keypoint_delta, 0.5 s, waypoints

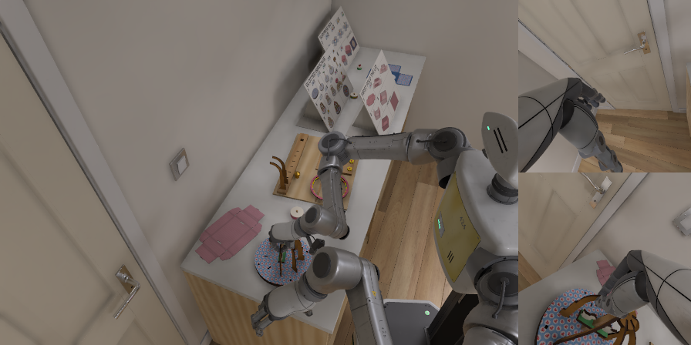R -9 1133 707, -7 99 11, -98 -9 17, 0, tips 17 43 134, 18 57 135, 7 49 68, -11 47 60. L -8 896 376, 0 100 0, 98 0 22, 104, tips 9 10 133, 25 -112 135, 6 -113 135, -11 -113 131. Base. Camera 1310, -5 73 69, 100 7 0

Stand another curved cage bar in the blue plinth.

R501500507498500494498500494t503526488i505474487m500500500r500500500 L500500501500500499500500499 B500500500
